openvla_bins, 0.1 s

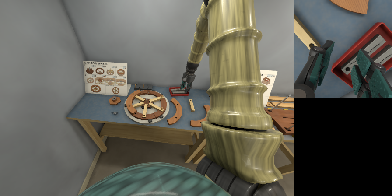R 334 -82 904, 1 73 68, -51 -59 63, 42. Base. Head -24 43. Camera 645, 0 -73 -68

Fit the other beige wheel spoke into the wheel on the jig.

137 142 113 127 99 101 96 128 128 128 128 128
